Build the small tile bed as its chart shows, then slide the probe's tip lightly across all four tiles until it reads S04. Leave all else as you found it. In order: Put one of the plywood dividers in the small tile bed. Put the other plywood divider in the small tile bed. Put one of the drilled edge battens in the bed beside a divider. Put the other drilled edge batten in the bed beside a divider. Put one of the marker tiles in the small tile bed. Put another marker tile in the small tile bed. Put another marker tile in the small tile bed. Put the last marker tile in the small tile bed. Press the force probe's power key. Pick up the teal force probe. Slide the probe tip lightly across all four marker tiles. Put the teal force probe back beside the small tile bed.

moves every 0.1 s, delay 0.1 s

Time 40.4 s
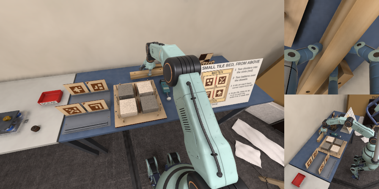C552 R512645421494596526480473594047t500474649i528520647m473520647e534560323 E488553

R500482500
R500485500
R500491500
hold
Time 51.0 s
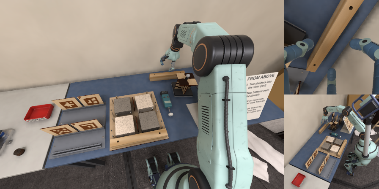C552 R550621410497599517485483597071t500456646i538522646m462522646e551542314 E488553

R506528513
R502522506500500500500
R500512502
hold
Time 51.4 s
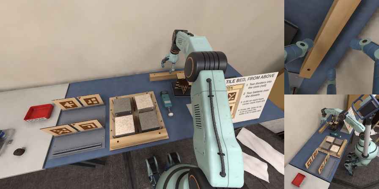C552 R553633417497599512486487598071t500456646i538522646m462522646e553556323 E488553

hold
hold
hold
R500507500
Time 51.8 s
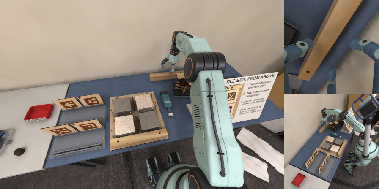C552 R553634417497599513486487598071t500456646i538522646m462522646e553557323 E488553

R501514500
R501517500
R501516500
R500515499
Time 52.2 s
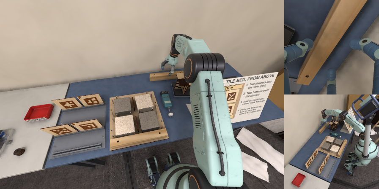C552 R553638417497599513486487598071t500456646i538522646m462522646e553558324 E488553

R500514500
R500513500
R500511500
R500506500
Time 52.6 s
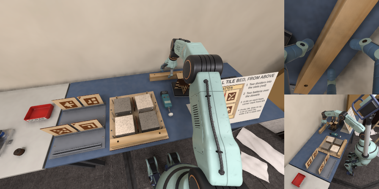C552 R554645417497599513486487598071t500456646i538522646m462522646e553560325 E488553

R500502500
hold
hold
Rt500511500i491495500m509495500
Rt500519501i490494500m510494500
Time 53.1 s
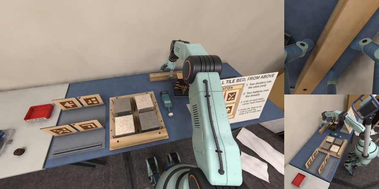C552 R554646417497599513486487598071t500456646i538522646m462522646e553560325 E488553

Rt500519500
Rt500515500
Rt500521497i495496500m505496500
Rt500523495i493493499m507493499
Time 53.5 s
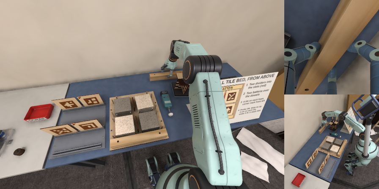C552 R554646417497599513486487598051t500471648i530519647m470519647e553560325 E488553

Rt500527491i491488498m509488498
Rt500529486i490482496m510481496
Rt500528485i489476493m511477494
Rt500526486i488475493
hold
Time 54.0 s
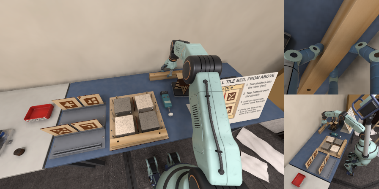C552 R554646417497599513486487598049t500476649i529522648m471522648e553561325 E488553

hold
R500495500
R500489500
R500483500
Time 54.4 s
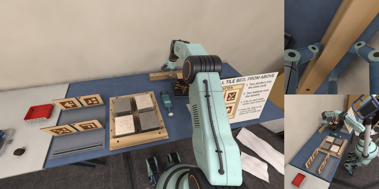C552 R554646417497599513486487598048t500474649i528520648m471520648e553560325 E488553

R500481500
R500481500
R500484500
R500490499
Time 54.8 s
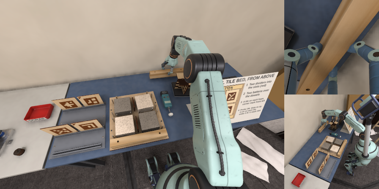C552 R554639417497599513486487598048t500474649i529519648m472520648e553558324 E488553

hold
hold
hold
R495492499
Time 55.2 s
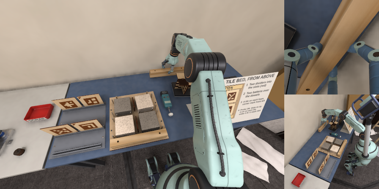C552 R554636417497599513486487598048t500474649i529519648m472520648e553557323 E488553

R488484497
R477477493500499500500
R467475489500498500500
R460477485500498500500
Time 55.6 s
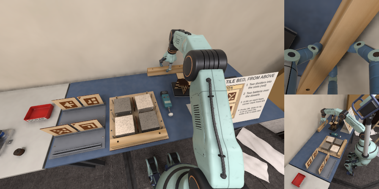C552 R547629415497599513485487598048t500474649i528519648m471520648e550553321 E488553

R455482482500498500500
R455486479499497500500
R455487477
R456488475500498500500
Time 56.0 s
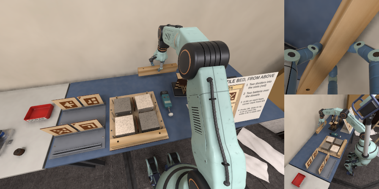C552 R528622407497599513481487597048t500474649i528519648m472520648e542544315 E488553

R458489472
R460490469499499500500
R462491466
R464492464
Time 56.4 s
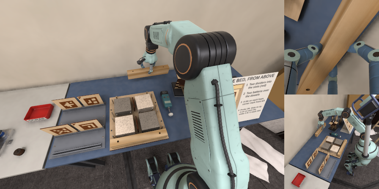C552 R510618394498599513479487597048t500473649i528519648m472520648e535535306 E488553

R466492463499500501500
R467492461498500501500
R468494460
R469499461498501500500
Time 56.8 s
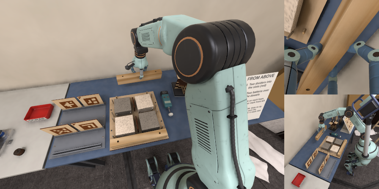C552 R495615378497599512480488597047t500473649i528519648m472520648e531527296 E488553

R472504465
R479512473
R486519481
R493521490
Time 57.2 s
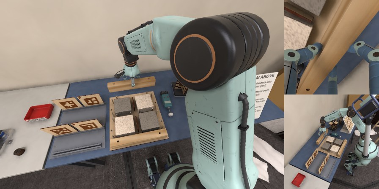C552 R484619364498599511480489597047t500473649i528519648m472520648e529523289 E488553

R496519496
R499510499
R500503499
hold
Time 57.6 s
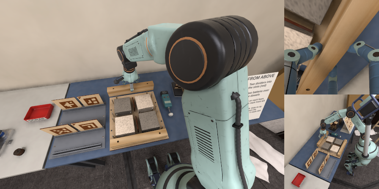C552 R483625362498599510480489597047t500473649i528519648m472520648e527524290 E488553

hold
R500503500499501500500
R500508500
R501511500
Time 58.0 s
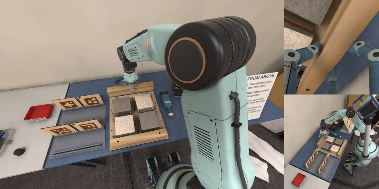C552 R483627362498600510481490598047t500473649i528519648m472520648e527524290 E488553

R501511500
R500509500
R500507500
R500507500
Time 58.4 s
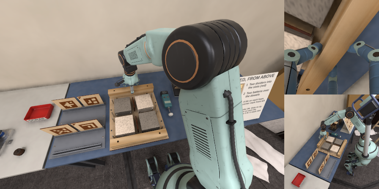C552 R483631362498600510481490598047t500473649i528519648m472520648e526526292 E488553

R500508500
R500509500
R500509500
R500510500
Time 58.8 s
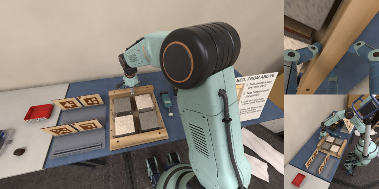C552 R483635362498600509481490598047t500473649i528519648m472520648e525527293 E488553

R500512500
R500512500
R500511500
R500506499
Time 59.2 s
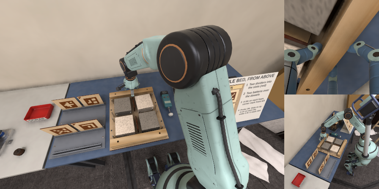C552 R483641362498600509481490598047t500473649i528519648m472520648e524529295 E488553

hold
R500499500
hold
R500500500t500505498i499497499m510489496
R500500500t500502499i500499500m503495499
R500500501t500499500i501500500m498501500
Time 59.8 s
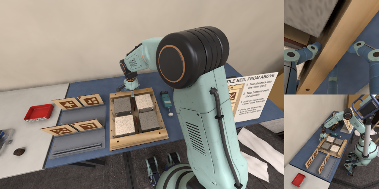C552 R483642362498600510481490598048t500472649i528519648m473519647e524530296 E488553

R500500501t500499499i503501500m496502500
R500500501t500497499i505502500m494503500
R500500502t500489498i508503499m491503499
R500499502t500490497i505501499m495500499
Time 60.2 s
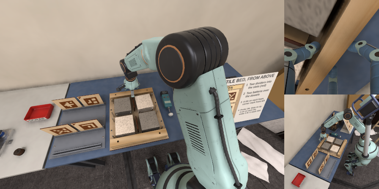C552 R483642363498600510481490598056t500469648i532521648m469522647e523530296 E488553

R500496500i499498499m501497499
R500493499i496496500m504496500
R500488499t500498500
R500482500t500502500i497498500m502498500
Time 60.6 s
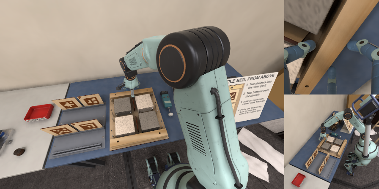C552 R483639363498600509481490598061t500460646i533519647m468520647e524529296 E488553

R500474500t500504501
R500467500t500504501
R500461500
R500460500
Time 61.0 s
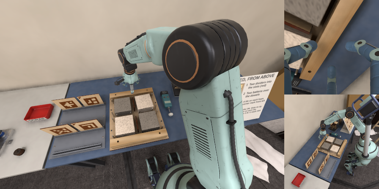C552 R483627363498599510481490598056t500464647i531518647m469518647e526526292 E488553

R500467500
R500477500
R500488500
hold
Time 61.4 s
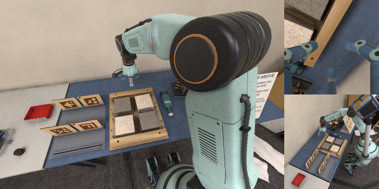C552 R483615363498599510481490598056t500464647i531518647m469518647e528522288 E488553

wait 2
B499501500
B498505500
B497510500
B496515500
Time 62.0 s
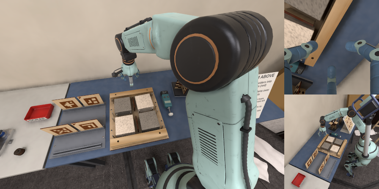C552 R483614363498600509481490598056t500464647i531518647m469518647e528522288 E488553

B494520500
B493525500
R499500499 B492529500
B491532500
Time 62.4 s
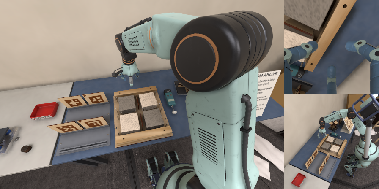C552 R483614363498600509481490598056t500464647i531518647m469518647e528522288 E488553

B490534500
B490535500
B490536500
B490536500
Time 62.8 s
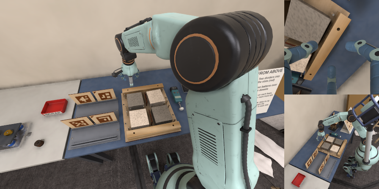C552 R483614363498600510481490598056t500464647i531518647m469518647e528522288 E488553

B490536500
B490535500
B491532500
B492529500
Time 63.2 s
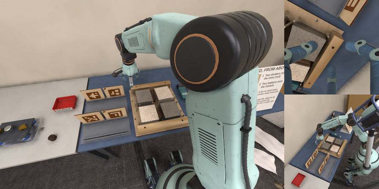C552 R483614363498600510481490598056t500464647i531518647m469518647e528522288 E488553

B493526500
B494522500
B495517500
B496512500
